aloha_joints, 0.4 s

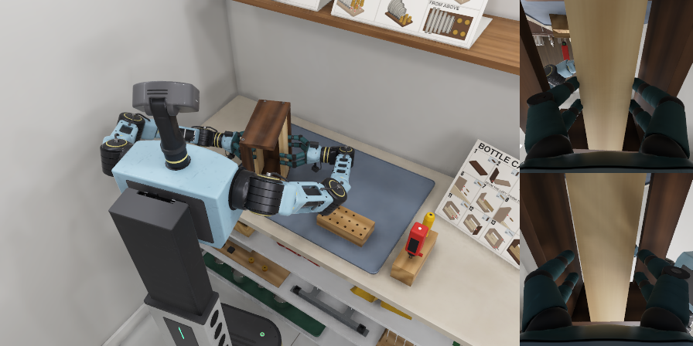R joints 45 31 -48 48 -37 89 -15, 526 -123 155, -12 99 0, -99 -12 0, 86, tips 19 -51 131, 19 51 131, -19 51 131, -19 -51 131. L joints 70 36 -108 75 22 50 -45, 513 -6 154, 8 -100 0, 100 8 0, 63, tips 18 38 130, 19 -41 131, -19 -41 131, -19 38 131. Torso joints 785. Base. Camera -637 -592 1291, 63 32 -71, 38 -92 -8
[1.218, 0.625, -1.880, 1.314, 0.380, 0.868, -0.778, 0.56, 0.018, 0.038, 0.130, 0.019, -0.041, 0.131, -0.019, -0.041, 0.131, -0.019, 0.038, 0.131, 0.785, 0.538, -0.841, 0.833, -0.646, 1.554, -0.267, 0.77, 0.019, -0.051, 0.131, 0.019, 0.051, 0.131, -0.019, 0.051, 0.131, -0.019, -0.051, 0.131, 0.785, 0.000, 0.000, 0.000]

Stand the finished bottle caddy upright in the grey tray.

[1.219, 0.633, -1.881, 1.328, 0.376, 0.865, -0.785, 0.43, 0.018, 0.000, 0.119, 0.019, 0.017, 0.103, -0.019, 0.017, 0.104, -0.019, -0.017, 0.104, 0.780, 0.544, -0.840, 0.846, -0.645, 1.549, -0.265, 0.37, 0.019, -0.024, 0.129, 0.019, 0.018, 0.128, -0.019, 0.019, 0.128, -0.019, -0.019, 0.128, 0.785, 0.000, 0.000, 0.000]
